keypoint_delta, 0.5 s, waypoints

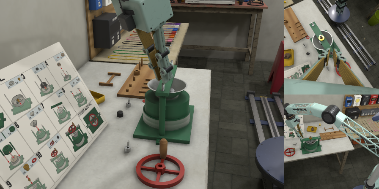R 55 303 781, 29 92 25, 61 3 -79, 14. Camera 517, 0 43 90, 100 1 0

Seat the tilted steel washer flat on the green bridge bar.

R493510494516491507511491514
